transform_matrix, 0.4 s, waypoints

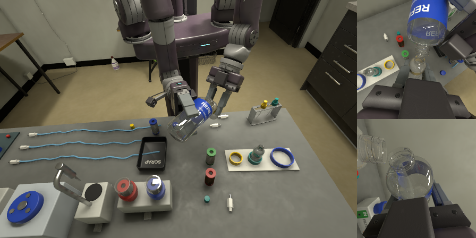R 527 -80 267, 100 10 1, -2 5 100, 63. L 442 11 211, 39 -47 -79, -76 -65 0, 33. Base. Camera 793 -141 596, -66 7 -75, 19 98 -7
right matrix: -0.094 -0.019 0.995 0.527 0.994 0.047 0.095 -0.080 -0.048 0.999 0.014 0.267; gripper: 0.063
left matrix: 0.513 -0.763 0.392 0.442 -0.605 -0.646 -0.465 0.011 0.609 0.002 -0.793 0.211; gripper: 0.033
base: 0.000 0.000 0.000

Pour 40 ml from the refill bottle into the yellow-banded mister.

right matrix: -0.091 -0.064 0.994 0.526 0.991 0.093 0.097 -0.079 -0.099 0.994 0.055 0.274; gripper: 0.053
left matrix: 0.513 -0.761 0.397 0.442 -0.603 -0.649 -0.464 0.011 0.611 -0.002 -0.792 0.211; gripper: 0.000
base: 0.000 -0.001 0.001
